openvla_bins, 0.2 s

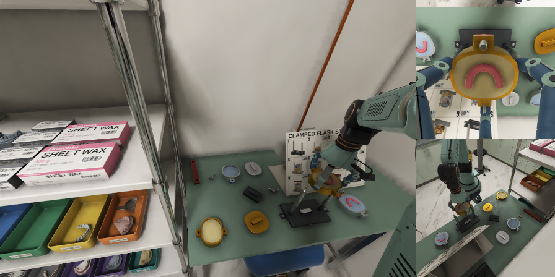R 412 142 554, 0 80 60, -93 -22 30, 96, tips 0 -59 147, 48 27 147, -48 27 147. Base. Camera 663, 0 -80 -60

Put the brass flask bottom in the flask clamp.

128 151 143 128 129 128 147 128 128 128 128 128 128 128 128 128 128 128 128
